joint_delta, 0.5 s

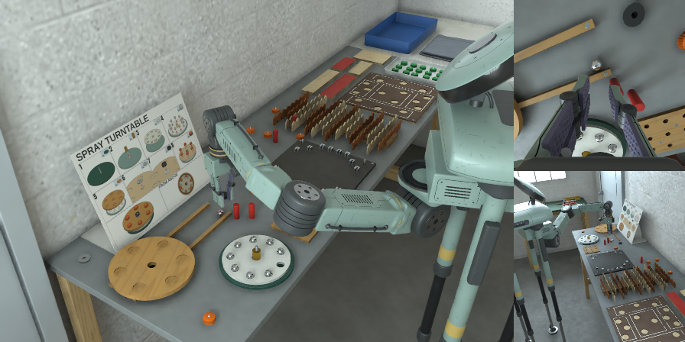R joints -42 108 83 91 -109 -96 -9, 748 -57 83, -1 -1 -100, -68 -73 1, 25. Torso joints 605. Base. Camera 394 1103 992, 18 -81 -56, -98 -21 -1

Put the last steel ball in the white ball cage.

R540473537468535528485500 B500500500
